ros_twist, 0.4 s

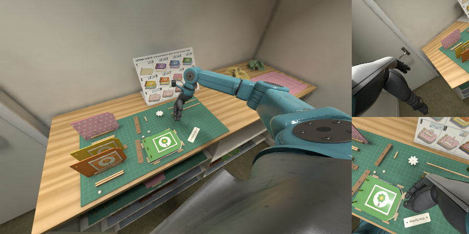R 457 -312 102, -52 52 -68, 72 -17 -67, 6, tips 15 37 124, 21 57 125, 4 57 125. L 361 417 413, 0 0 -100, -100 0 0, 96, tips 15 12 123, 21 -106 124, 4 -106 125. Base. Head -37 47. Camera 122 -48 572, 54 -41 -73, -60 -80 0

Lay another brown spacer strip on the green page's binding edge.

right_twist: {linear: {x: 0.000, y: 0.000, z: 0.002}, angular: {x: 0.00, y: 0.00, z: 0.00}}
right_gripper: {position: 0.006}
right_thumb: {thumb_x: 0.000, thumb_y: 0.000, thumb_z: 0.000}
right_index: {index_x: 0.000, index_y: 0.000, index_z: 0.000}
right_middle: {middle_x: 0.000, middle_y: 0.000, middle_z: 0.000}
left_twist: {linear: {x: 0.004, y: -0.001, z: -0.045}, angular: {x: 0.00, y: 0.00, z: 0.00}}
left_gripper: {position: 0.096}
left_thumb: {thumb_x: 0.000, thumb_y: 0.000, thumb_z: 0.000}
left_index: {index_x: 0.000, index_y: 0.000, index_z: 0.000}
left_middle: {middle_x: 0.000, middle_y: 0.000, middle_z: 0.000}
cmd_vel: {linear: {x: 0.000, y: 0.000}, angular: {z: 0.000}}
head: {pan: 0.00, tilt: 0.00}
